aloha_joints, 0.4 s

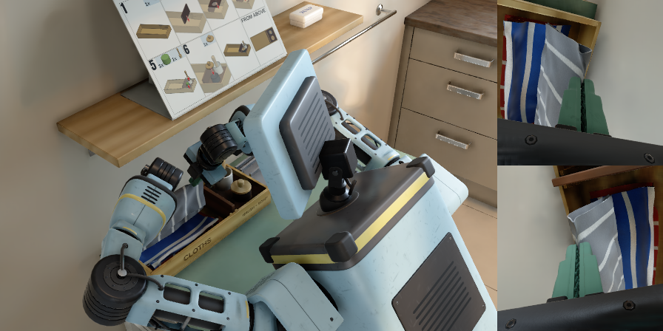R joints 147 6 -89 88 78 -89 -8, 585 41 178, 54 0 -84, -84 1 -54, 2. L joints -18 135 71 111 86 -74 -24, 588 215 178, 54 1 -84, 84 1 54, 2. Torso joints 249. Base. Camera -279 715 1052, 55 -57 -61, -74 -67 -4
[-0.306, 2.351, 1.239, 1.932, 1.500, -1.289, -0.419, 0.02, 2.566, 0.107, -1.557, 1.527, 1.362, -1.554, -0.137, 0.02, 0.249, 0.000, 0.000, 0.000]

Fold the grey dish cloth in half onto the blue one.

[-0.374, 2.402, 1.240, 1.801, 1.489, -1.251, -0.489, 0.03, 2.525, 0.078, -1.573, 1.391, 1.334, -1.510, -0.236, 0.02, 0.249, 0.000, 0.000, 0.000]
